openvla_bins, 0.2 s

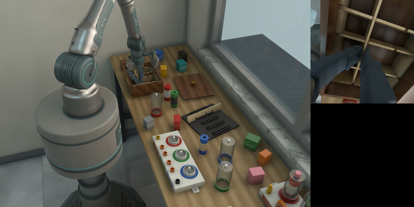R -86 -117 1711, 4 77 63, 96 -21 20, 3. Base. Camera 1000, -1 -79 -62

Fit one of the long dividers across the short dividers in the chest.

128 129 128 129 128 128 50 128 128 128
